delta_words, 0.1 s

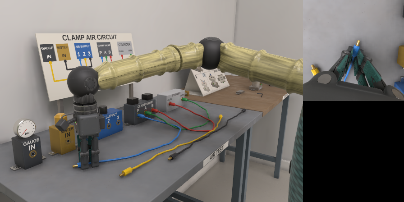R -182 359 716, 0 100 0, -43 0 90, 15. Camera 377, 0 25 97, 100 0 0

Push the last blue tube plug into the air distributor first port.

R away 1 tipaway 0 close 14
